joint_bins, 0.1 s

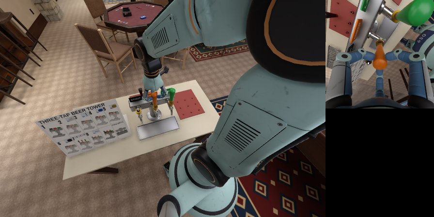R joints -7 0 122 -1 54 -161, 354 45 342, 0 0 -100, -98 20 0, 28, tips 0 -21 133, 19 11 133, -20 11 133. Torso joints 310. Base. Camera 29 177 788, 46 -26 -85, -49 -87 0

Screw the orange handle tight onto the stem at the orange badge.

128 128 128 128 128 127 23 128 129 127 126 127 127 130 126 127 128 128 128 128
